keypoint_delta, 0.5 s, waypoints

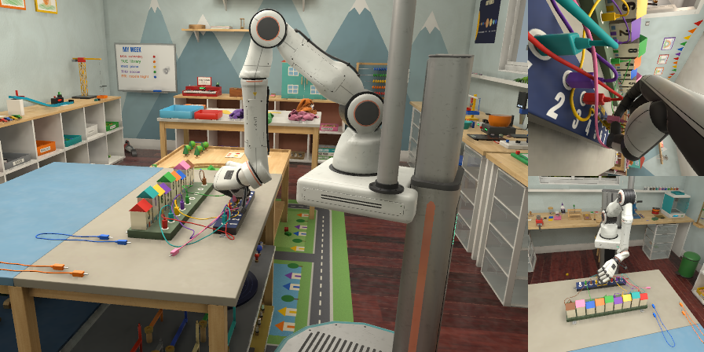R -92 522 1534, 21 62 75, -91 -15 38, 0, tips 24 53 154, 26 79 156, 9 64 89, -14 60 80, -31 59 73. Base. Camera 1338, 0 28 96, 100 -2 0

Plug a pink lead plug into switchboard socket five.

R501499487505501498497500501t504528483i507472482m500500500r500500500l501500500 B500500500
